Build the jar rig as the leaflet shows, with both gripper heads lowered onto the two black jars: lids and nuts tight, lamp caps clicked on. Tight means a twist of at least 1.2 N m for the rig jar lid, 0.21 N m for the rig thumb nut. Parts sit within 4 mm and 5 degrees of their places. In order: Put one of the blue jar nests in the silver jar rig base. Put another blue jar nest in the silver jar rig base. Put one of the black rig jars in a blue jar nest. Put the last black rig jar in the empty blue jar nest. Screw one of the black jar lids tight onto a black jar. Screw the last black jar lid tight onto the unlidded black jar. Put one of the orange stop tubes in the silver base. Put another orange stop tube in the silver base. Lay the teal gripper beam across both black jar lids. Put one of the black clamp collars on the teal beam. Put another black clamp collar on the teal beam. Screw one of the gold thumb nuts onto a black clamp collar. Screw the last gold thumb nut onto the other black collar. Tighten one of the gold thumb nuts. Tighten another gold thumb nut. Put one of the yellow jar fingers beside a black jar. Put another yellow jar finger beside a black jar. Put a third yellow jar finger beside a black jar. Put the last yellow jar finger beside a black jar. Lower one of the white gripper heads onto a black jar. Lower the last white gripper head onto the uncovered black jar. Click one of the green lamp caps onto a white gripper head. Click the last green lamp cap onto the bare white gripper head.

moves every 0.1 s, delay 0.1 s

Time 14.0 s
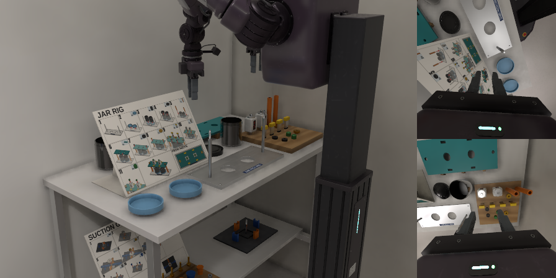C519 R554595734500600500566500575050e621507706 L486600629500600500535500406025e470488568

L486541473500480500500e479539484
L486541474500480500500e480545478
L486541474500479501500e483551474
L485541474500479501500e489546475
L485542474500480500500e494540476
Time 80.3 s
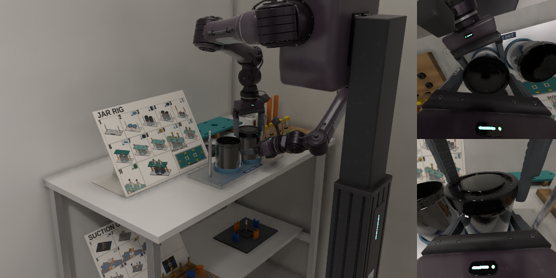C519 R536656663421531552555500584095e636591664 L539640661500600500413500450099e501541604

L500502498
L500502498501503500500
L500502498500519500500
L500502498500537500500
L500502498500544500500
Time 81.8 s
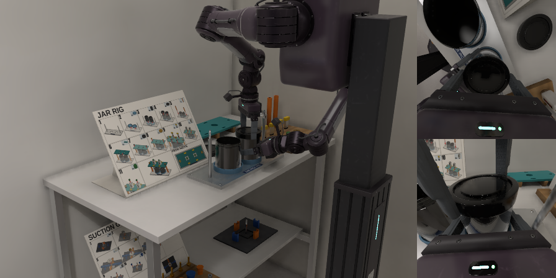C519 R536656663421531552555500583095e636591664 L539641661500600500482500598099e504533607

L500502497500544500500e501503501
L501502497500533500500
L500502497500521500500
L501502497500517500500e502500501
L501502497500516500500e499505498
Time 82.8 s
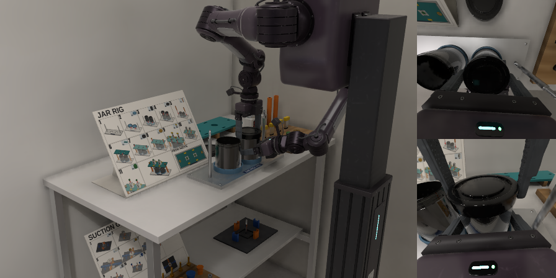C519 R536656663421531553555500583095e636591663 L539641661500600500570500571099e505533607

L500502497500544500500e501502500
L500502497500533500500e500503499
L500502497500521500500
L500502497500516500500e500502499
L500502497500516500500e500505500
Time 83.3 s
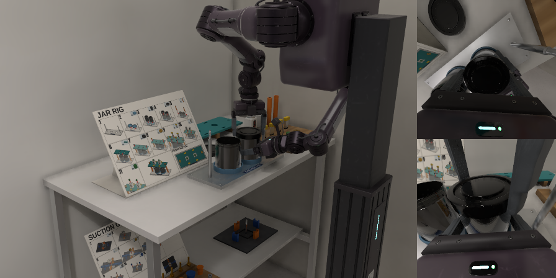C519 R536656663421531553555500583095e636591663 L539641661500600500599500511099e505533608

L500502497500516500500
L500502497500518500500e500501499
L500502497500528500500e500502499
L500502497500536500500e500502499
L500502497500525500500
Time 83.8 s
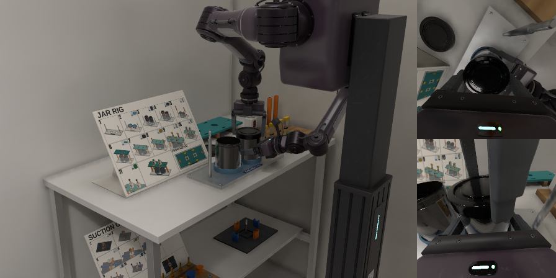C519 R536656663421531553555500583095e636591663 L539641661500600500595500470099e505533607

L500502497500509500500
hold
L500502497500501500500
L500502497500502500500
L500502497500507500500e499503498
L500502497500512500500e498505497
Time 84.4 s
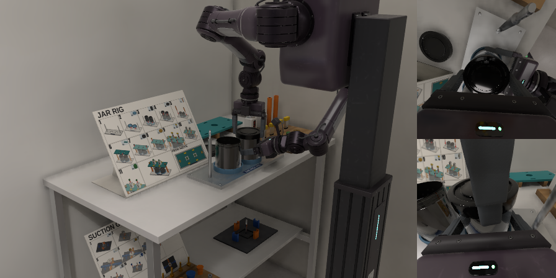C519 R536656663421531553555500583095e636591663 L539641661500600500590500456099e505533608

L499502497500513500500
L500502497500514500500
L500502497500515500500
L500502497500514500500e500501499
L499502497500510500500
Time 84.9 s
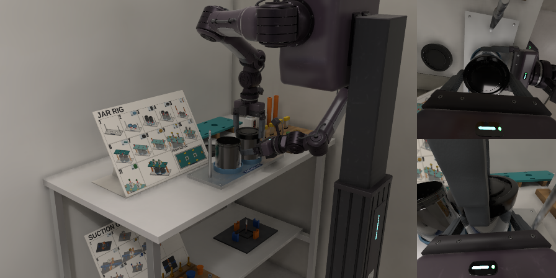C519 R536656663421531553556500583095e636591663 L539641661500600500578500437099e505533608

hold
hold
L499502497500510500500
L499502497500516500500
L500502497501519500500e499503500
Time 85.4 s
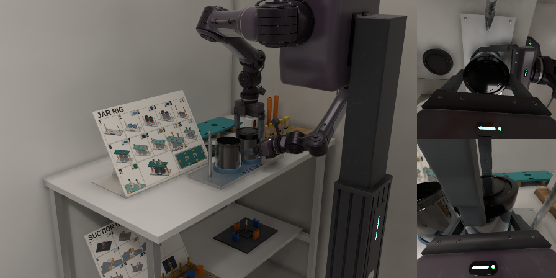C519 R536656663422531554557500582095e636591663 L539641661500600500571500430099e505533608

L500502497501519500500e497507498
L499502497500513500500
L500502497
L501502497500505500500
hold
L500502497500506500500
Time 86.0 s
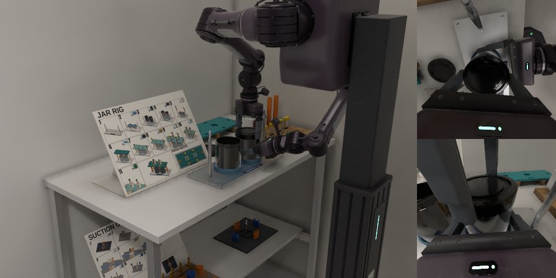C519 R536656663422531555558500582094e636591662 L539641661500600500558500418099e504534607

L500502497500510500500
L500502497500515500500
L500502496500518500500
L500502496500518500500e500500500
L500502496500515500500e500504501
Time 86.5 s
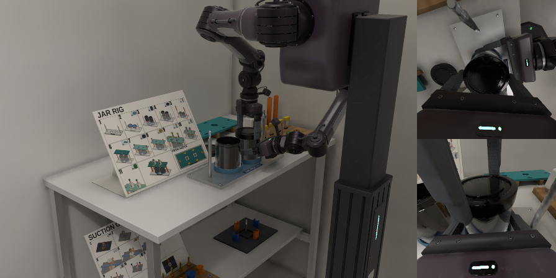C519 R536656663424531556559500581093e635592662 L539641661500600500547500412099e505533607

Le500501500
hold
hold
R498499499501493500514 L501502496500508500514
hold
hold
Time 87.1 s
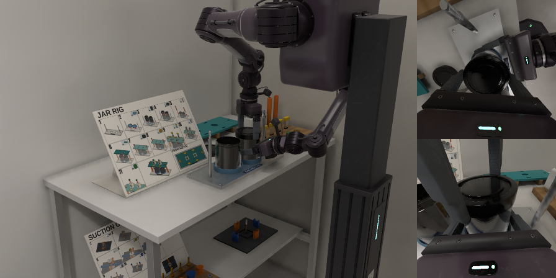C519 R536656663424531557560500580094e635592661 L539641661500600501543501410099e504534607

hold
hold
hold
R503499495 L500494498
R509498490 L500487498
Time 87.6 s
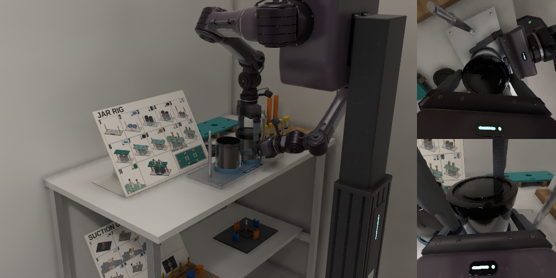C519 R536656664421531553555499583107e636591664 L539642661500600500538500407110e504534607

R518497485500500500500 L498476495500498501500
R525495481e517499491 L496464487500495500500
R530493478500499500500e523495492 L491463475500491500496
R530490478500496498500e524490499 L487471462500486500500
R528484484499491494500e530475515 L484478454500483500500
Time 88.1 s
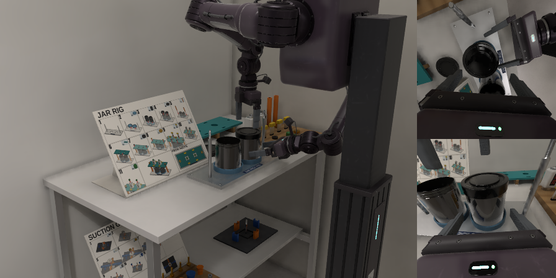C519 R548654654420532551554499584107e643589661 L536626653499600501547501412110e497525602

R525476492497483489500e533454537 L482481452499482500500
R522470499496478486500 L482483453500481499500
R520468502496476485500 L483486453502481499500
R517467505496476483500 L482489452503482498500
R515466509497477481500 L482493451506483497500
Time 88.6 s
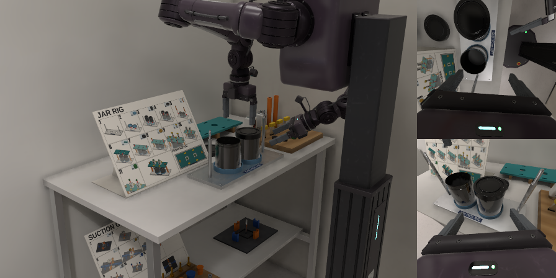C519 R561639652418554519520496598107e659562679 L526617628500600503574502433106e478520581

R513467513499481481503 L483497453508484496500
R510470518500485481500 L486501458509485496500
R507473522501488480500 L487503462509487496500e493504430
R505477525502490480500 L488504466510488495500e501504426
R501479526503490482500 L490505470511488495500
